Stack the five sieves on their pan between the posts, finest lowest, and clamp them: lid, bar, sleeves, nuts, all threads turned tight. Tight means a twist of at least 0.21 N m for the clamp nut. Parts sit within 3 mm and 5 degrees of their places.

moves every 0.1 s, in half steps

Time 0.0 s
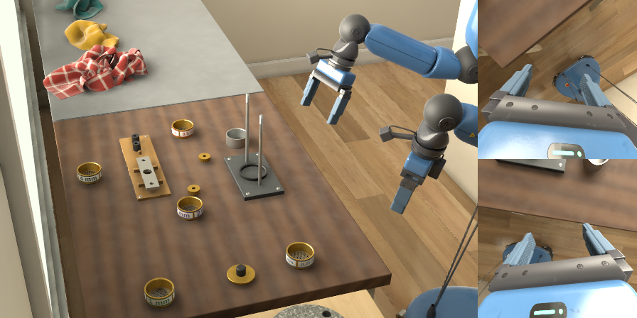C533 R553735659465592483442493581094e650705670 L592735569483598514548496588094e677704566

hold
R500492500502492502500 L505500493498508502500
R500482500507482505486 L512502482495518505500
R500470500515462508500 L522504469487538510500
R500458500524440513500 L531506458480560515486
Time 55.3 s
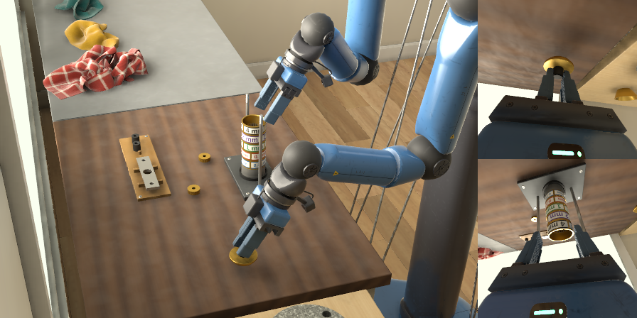C533 R517714624450585484525497403063e582714685 L503742537450586487526501403018e603713576

R490478532483526490493 L505448590502512500500
R472484532480530488500 L499450599502512500500
R461488529483530490500 L492452598504514499500
R449490529483528490500 L486454599504514499500
R438492532485526490500 L482454599502512500500
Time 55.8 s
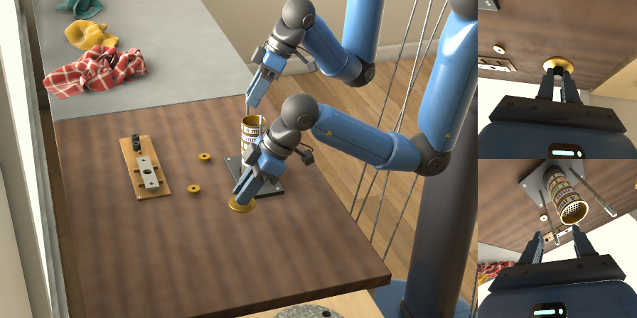C533 R507710633454587482497478402056e579714682 L502729564449586495514502401018e603714579

R425494542493516493500 L480454599502512500500
R416500551501504496500 L478454598502514500500
R421508557510488501500 L478454598502514500500
R433514559517476504500 L482454599500514502500
R449518559521470505500 L489454600500516502500
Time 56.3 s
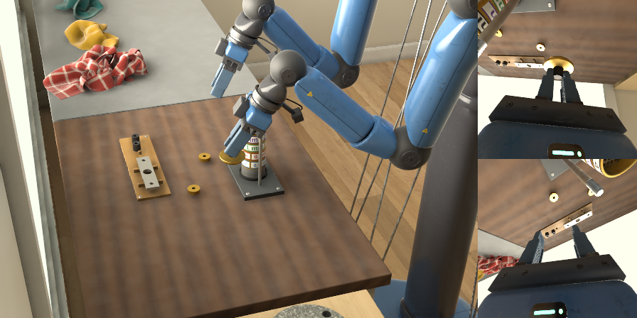C533 R487712648456589485503485401056e569713679 L497716591448586501502503400018e594712583

R461518557521470505500 L499454601500518500500
R472518552519474506500 L515458599498518500500
R480516545515480504500 L530464595498520500500
R486512534510486503500 L551476586498522500500
R491506523506492501500 L564490572498522500500
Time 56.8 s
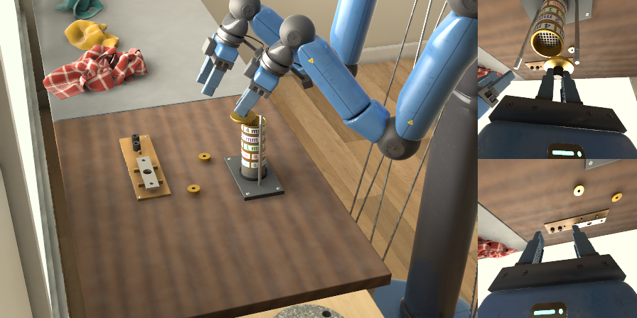C533 R480717660456589488524499403056e568713681 L505707617449586509483500401018e590710590

R497502510 L552502546498516500500
R500500502502500502500 L529510521500508500500
L507514505
R500500500500500500500 L494512497
R500500500 L494508497
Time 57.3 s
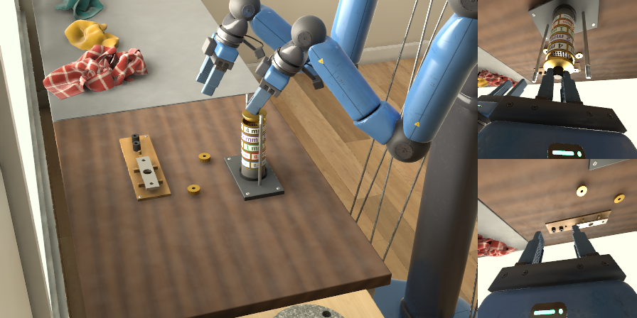C533 R480717661456589489524500403056e568713681 L510710621450586512478500403018e595712590

hold
hold
hold
hold
hold
hold
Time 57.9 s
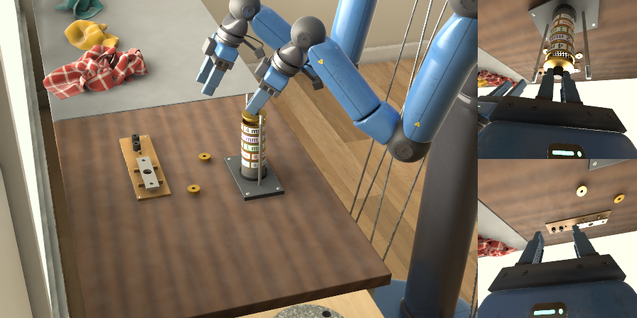C533 R480717661456589489524500403056e568713681 L510710621450586512478500403018e595712590

L500504500
L500510498
L502514498
L502516500
L500512500
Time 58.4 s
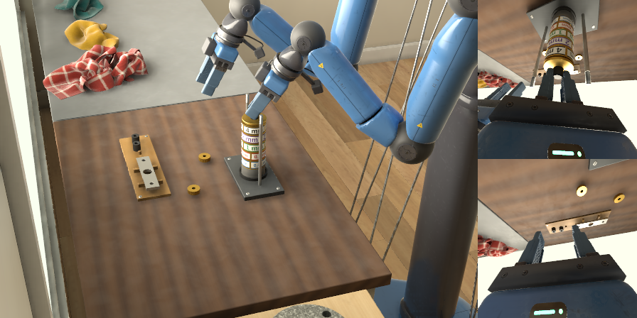C533 R480717661456589489524500403056e568713681 L510713621450586512478500403018e597712589

L500506500
hold
hold
L500502500500502500516
hold
L500500500
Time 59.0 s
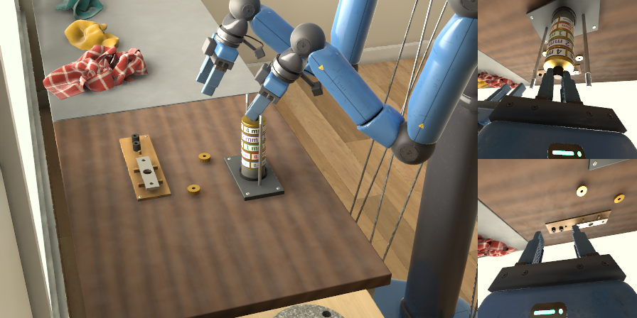C533 R480717661456589489524500403056e568713681 L510714621450585512477500403018e597712589

hold
hold
R498500498 L502498500
R493502491498506496500 L510488499
R483508478495516493500 L514476496
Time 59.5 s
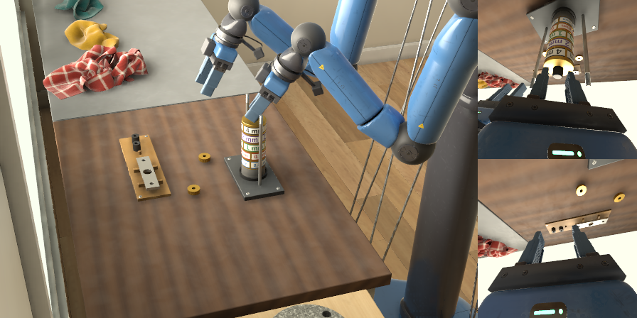C533 R480717660457589489522499403056e567713681 L511713621450586512477500403034e597712589

R468516458488532485500 L503466494498498500500
R456524441483550478500 L488462487498494500519
R449530434483562474500 L466470470496490499500
R447534430483568474500 L453480446494486497500
R447534430483574474500 L461492418494484497500
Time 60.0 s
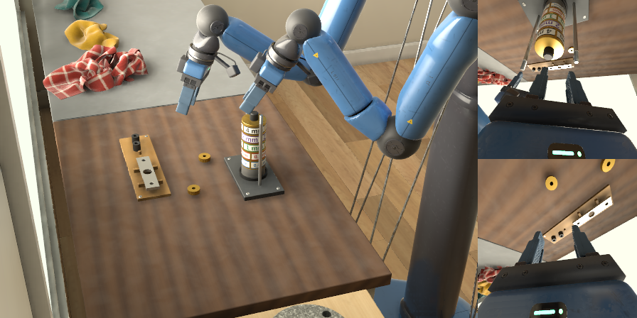C533 R468725644471596493473485405056e550708672 L505705614450586506484497401044e588710591

R449532432486578472500 L479500398496484497500
R453528429490578473500 L494504388498482498500
R451526430493576477500 L502506387500482498500
R451526432495570478500 L502508391500482498500
R451526436499564480500 L501508397502480498500
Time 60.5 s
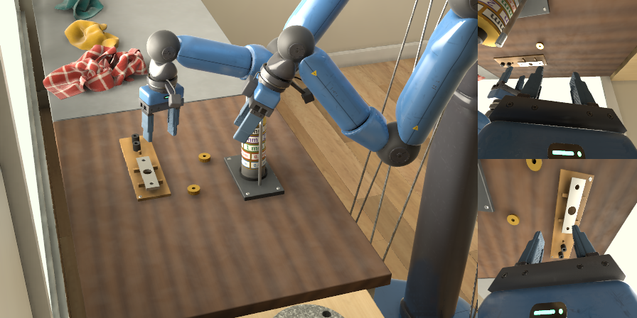C533 R454733625493600499415493448056e528693659 L503706584452588497500496400053e588710583

R461526450500548486500 L497506398504478498500
R474526469499528494500 L492504394504476498500
R488520485500512498500 L490502405502476498500
R497512494 L486498423502478500500
L487498447502484500500
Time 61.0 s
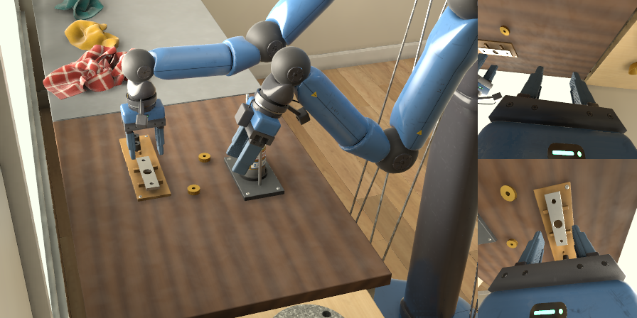C533 R447739617500600501404501471056e519681653 L500707558455589490521500402053e584709575

L488498469500492500500
L492498487500496500500
hold
hold
hold
hold
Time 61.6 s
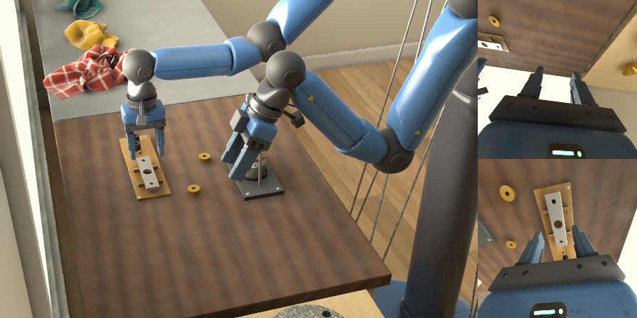C533 R447739617500600500404500471056e519682653 L498707554456589489525500403053e582708574

R498514500500502500500
R496532501
R496548501
R498556500498500500460
R500546500498500500460
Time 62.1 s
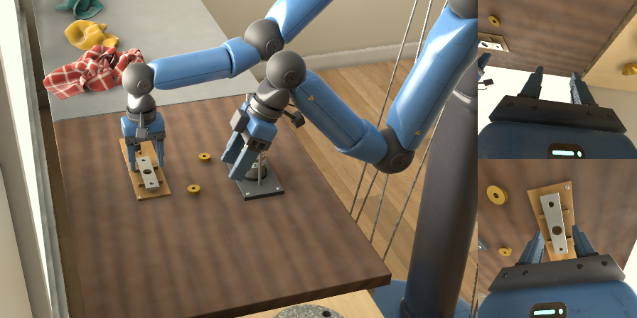C533 R447749617500600500404500472056e518680653 L498707554456589489525500403053e582708574

R500526500500500502460
R502510500
R502502500500500500460
R500500500500500500465
hold
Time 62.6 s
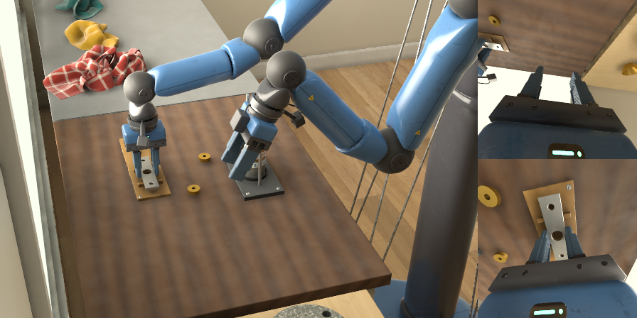C533 R447753617500600500404500472031e517680652 L498707554456589489525500403053e582708574

hold
hold
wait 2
R500486500
R502472498
R506456487
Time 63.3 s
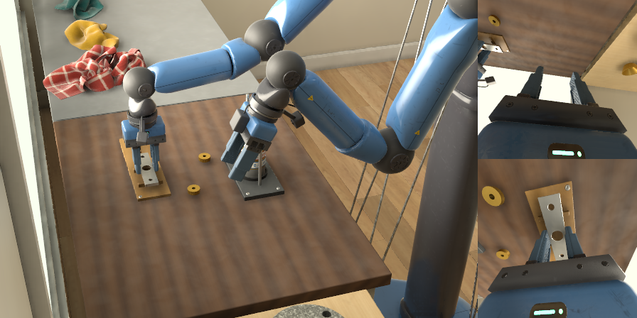C533 R447749617500600500404500472031e518681652 L498707554456589489525500403053e582708574

R513444472 L502498500
R520436455
R525436444
R527434440500498500500
R527434440
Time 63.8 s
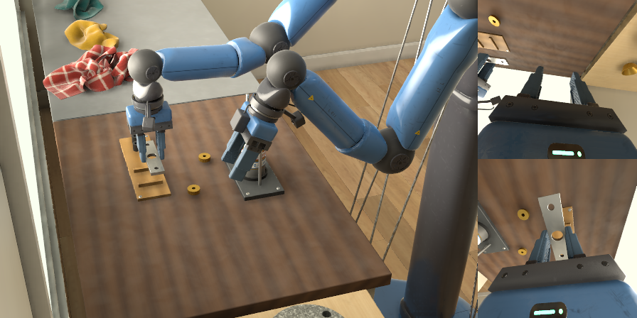C533 R453731603499600500404499471031e520680647 L498707553456589489525500403053e582708574

R525432442
R523434447500498498500
R522442451
R519454459
R514470470
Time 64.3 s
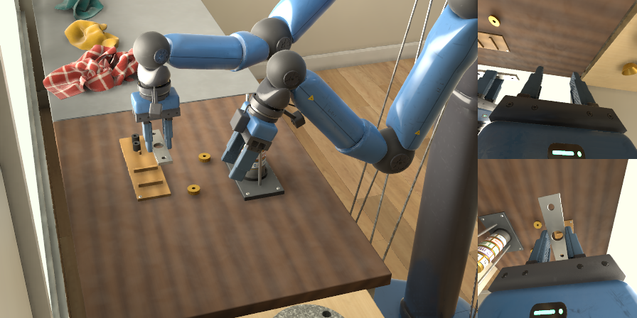C533 R459716590500600500405500470031e521673638 L498707553456589489525500403053e582708574

R508482483
R503492492
hold
hold
R500498502
